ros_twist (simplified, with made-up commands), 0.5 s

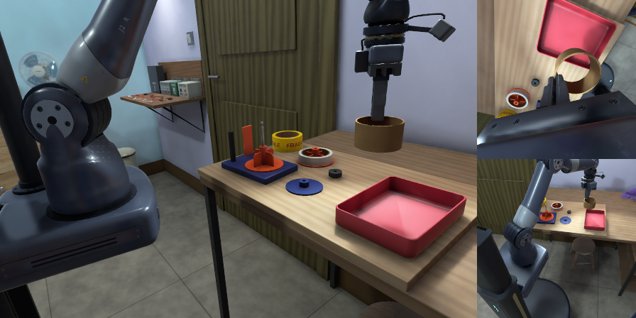R 580 -210 1004, 0 1 -100, -69 -73 -1, 4. Base. Camera 118 -603 1134, 37 86 -34, 90 -42 -8

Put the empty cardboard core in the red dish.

twist: {linear: {x: 0.030, y: -0.107, z: -0.129}, angular: {x: 0.00, y: 0.00, z: -0.18}}
gripper: {position: 0.005}
cmd_vel: {linear: {x: 0.000, y: 0.000}, angular: {z: 0.000}}
